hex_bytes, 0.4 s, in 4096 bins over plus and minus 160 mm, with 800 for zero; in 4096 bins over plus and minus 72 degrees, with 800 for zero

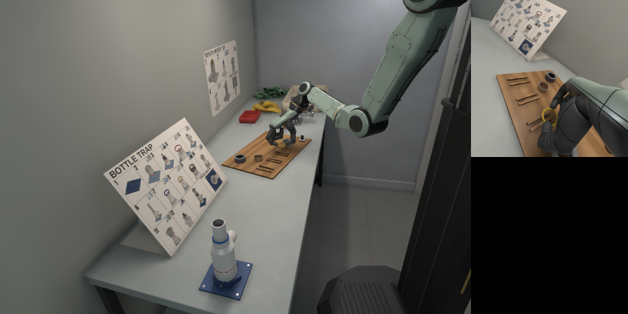R 153 569 1148, -2 98 -17, -100 -2 1, 19, tips 22 29 129, 23 82 130, 8 53 82, -13 50 73. Base. Camera 617, -5 47 88, 100 10 0

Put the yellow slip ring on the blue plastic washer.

95787577B800800800DCC800800800800800800800800800800800800800800800
